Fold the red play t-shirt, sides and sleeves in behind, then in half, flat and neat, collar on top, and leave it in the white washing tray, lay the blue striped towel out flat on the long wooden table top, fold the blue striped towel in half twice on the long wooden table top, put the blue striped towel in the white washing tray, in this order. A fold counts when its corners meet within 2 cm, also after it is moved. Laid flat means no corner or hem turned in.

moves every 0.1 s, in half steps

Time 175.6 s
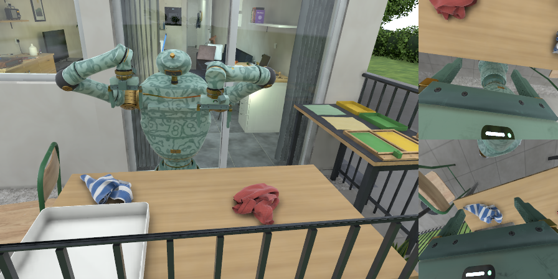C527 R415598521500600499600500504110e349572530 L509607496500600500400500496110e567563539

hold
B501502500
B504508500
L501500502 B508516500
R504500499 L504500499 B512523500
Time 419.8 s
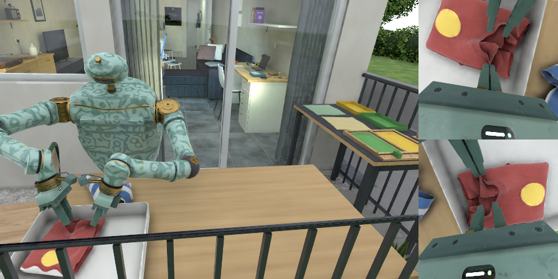C527 R392659411531594488505485401020e313600454 L410663411458588480488517598002e485639467

L501478502503502500500
R498496504500500500506 L501480504503502500500
R495494504498500501500 L500484503
R494494505498500501506 L501488502
R491492504498500501500 L501492502
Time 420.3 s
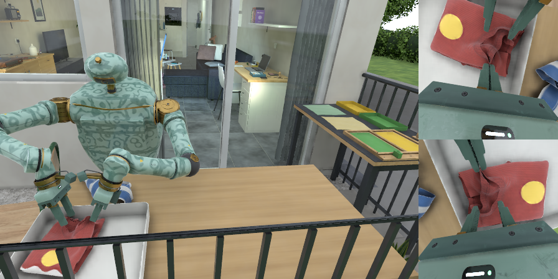C527 R391658412531594487505485401042e312599454 L410658412457588482489515598002e486636465

R488490504498500504506 L501492502
R486490505496500505500 L501492502
R486490505496502505506 L501492502
R485490503498502504500 L501494502
R485490503498500504506 L500494500
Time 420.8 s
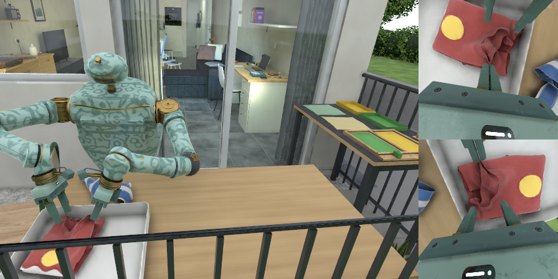C527 R387655413527595484505483402059e310597455 L411657412457588482489515598002e486635465

R488492504498500504500
R492494503498500504500 L501496502
R497496502
hold
hold
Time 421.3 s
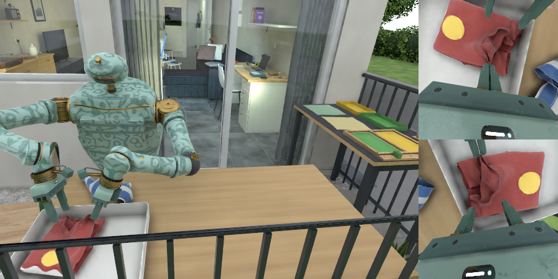C527 R386655413525595483505482402060e309595456 L411656412457588482489515598002e486635465

R498498501498492504497
R497498502497482510495
R497496502495476514500
R497496502492472516497
R496496501490470517500
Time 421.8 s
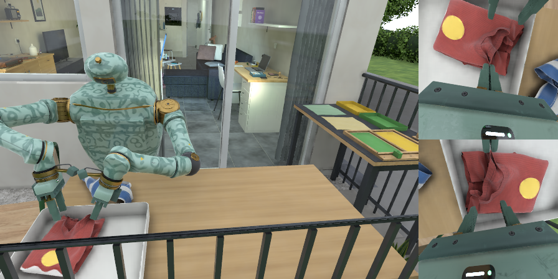C527 R385654413518597483526478406052e311592456 L411656412457588482489515598002e486635465

R497496502493470518500
R497496502492470516500
R496496501493468515495
R497496502495466514500
R497496502494466512500
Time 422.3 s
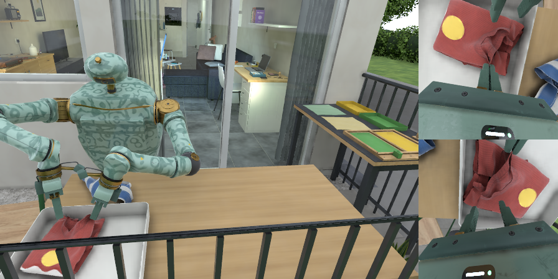C527 R384654414510598481556479420047e315588455 L411656412457588482489515598002e486635465

R498498501496466508500
R498500501498466504496
R501502502500466503500
R501502502503464500500
R502504503504464499500
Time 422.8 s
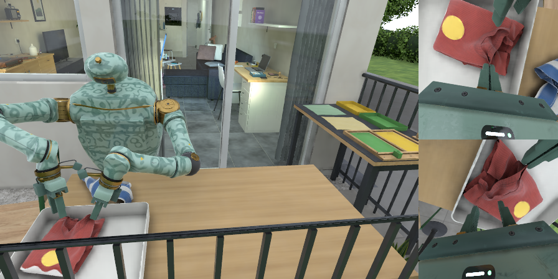C527 R384654414513598484579480443043e314588455 L411656412457588482489515598002e486635465

R501506502503466498497
R501508502503464498500
R501506502503464498500
R502506503505468496500
R502506503505472496496
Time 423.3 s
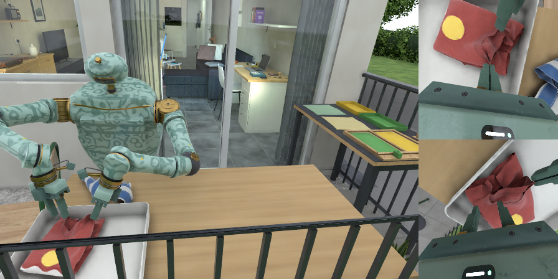C527 R385656414519598492593479469036e313591455 L411656412457588482489515598002e486635465

R501506502503476498500
R501504502502480499500
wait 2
R501498502500500500500
hold
R501500502500500500497
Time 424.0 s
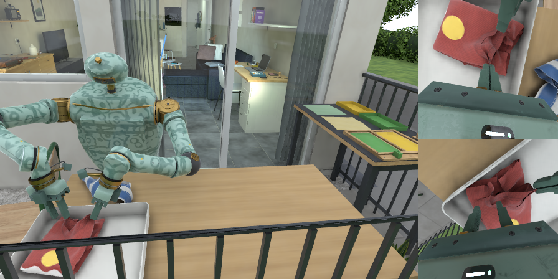C527 R385657414521598496596479480036e314592455 L411656412457588482489515598002e486635465

R503506500502500506497
R504514499503500510500
R506520498501500512500
R504522499501500512500
R503518500
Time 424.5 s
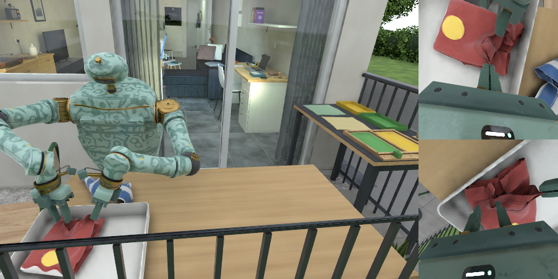C527 R386661413513599497597487480033e319592453 L411656412457588482489515598002e486635465

R503512500501500502497
R501510502500500500500
R501510502
R501506502
R501504502
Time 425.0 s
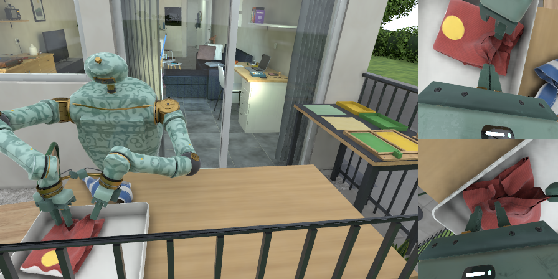C527 R387664413512599498597488480030e321594452 L411656412457588482489515598002e486635465

hold
R500500500500500500490
R500498500500500500490
R501498502500500500494
R501498502500500500504
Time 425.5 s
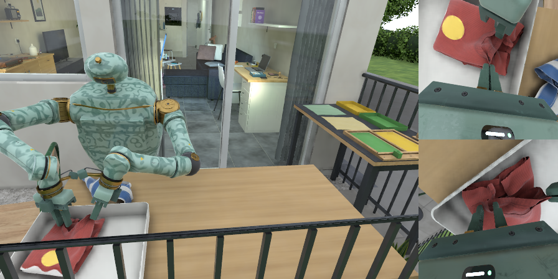C527 R387665413512599498597488480022e321594452 L411656412457588482489515598002e486635465

R498498501500500500494
R498498501500500500490
hold
R501498502500500500504
hold
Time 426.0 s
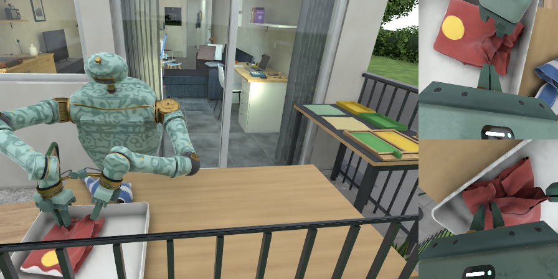C527 R387665413512599498597488480016e321594452 L411656412457588482489515598002e486635465

hold
R500498500499500498491
R500498500499500498491
R500498503500500500500
R500500503500500500504
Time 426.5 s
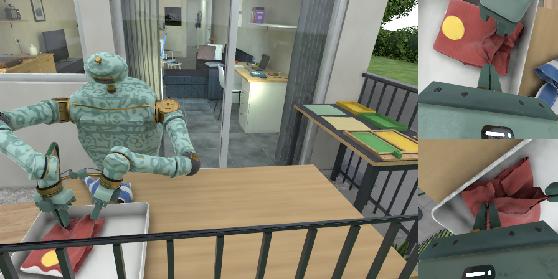C527 R387664413512599498597487480011e320594452 L411656412457588482489515598002e486635465

hold
hold
R500498500500500500494
R500498500500500500494
hold
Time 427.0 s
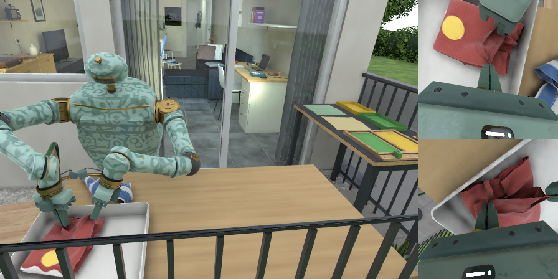C527 R387665413513599498597487480003e320594452 L411656412457588482489515598002e486635465

R500498503500500500505
R500498503500500500495
hold
hold
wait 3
R500492500 L498496501
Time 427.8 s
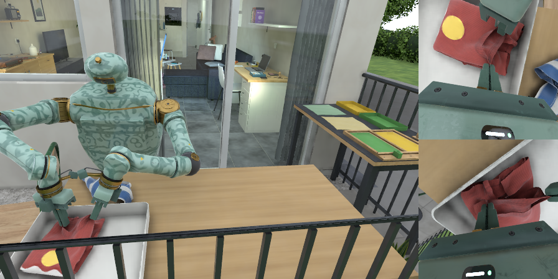C527 R387665413513599498597487480002e320594452 L411656412457588482489515598002e486635465

R500484500 L498494501
R500478500499500498500 L500490500
R499474498498500497500 L500490500
R499470498499500496500 L497490500
R499470498 L496490501
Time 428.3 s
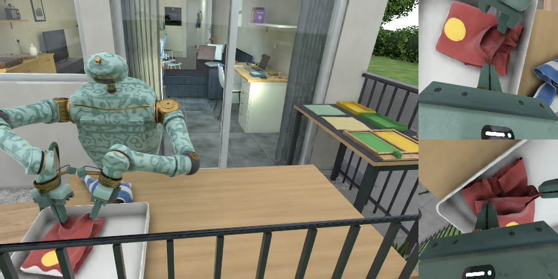C527 R387659413515599497597485480002e319592453 L410654411457588482489515598002e486633464

R499472498500500497500 L498490501
R500474500499500496500 L500490500
R498478501 L500490500
R498482501499500498500 L497492500
R500490500
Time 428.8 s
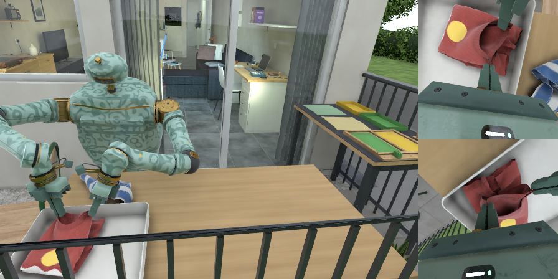C527 R386653413517598497596483480002e317589454 L410652411457588482489515598002e485632464

hold
hold
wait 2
R500496503 L501496504
R499494506 L501494504
R500490507 L500490507
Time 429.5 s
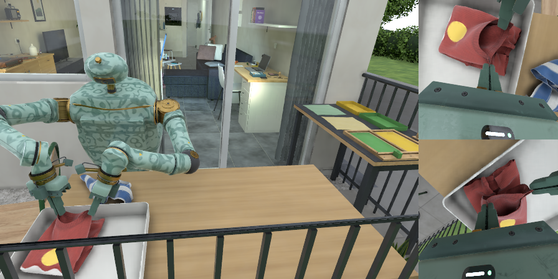C527 R386652413517598497596483480002e317589454 L410652412457588482489515598002e486632464

R500490507 L500490507503500500500
R499488508 L500488507
R499488508 L499488508
R500488510 L500486510502500499500
R500488510 L500488510503502500500
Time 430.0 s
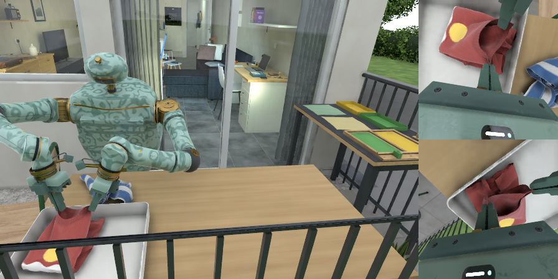C527 R386649415517598496596483480002e316587455 L410649414457589483489513599002e486629463

R500488507 L499490508
R500488507 L498490507503500500500
R500490507 L499490506
R499494506 L501492504
hold
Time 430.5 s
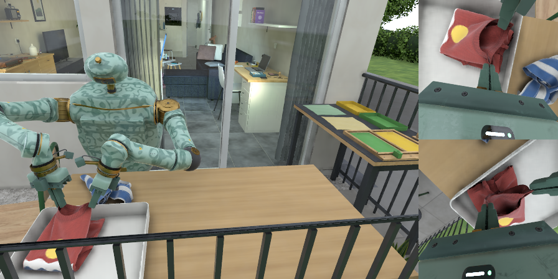C527 R386647416517598496596483480002e315585456 L410647415457589485490512599002e487628463

hold
hold
hold
R501498502
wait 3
R499506506 L499506506
R499512508 L500512510
R500518510 L499518513
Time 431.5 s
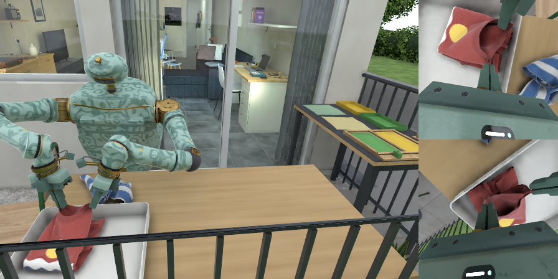C527 R386649417517598497596483480002e315586456 L410648416457589485490512599002e487629463

R500522510 L499522516
R498524511 L499524516e503524508
R500522510 L499522513
R499522508 L500522510
R500520507 L500520510
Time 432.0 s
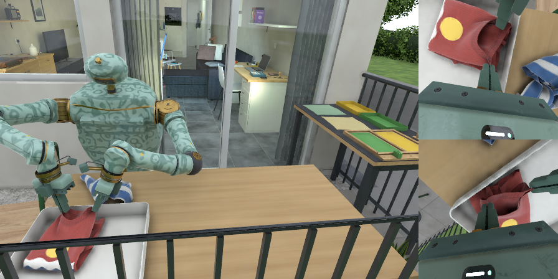C527 R386656420517598497596483480002e314589455 L410655419457589485490512599002e488634465

R500522507 L500522510
R500522507 L500524507
R499522506501500502500 L500522507
R501520504 L499520508
R500516503500500503500 L499514506
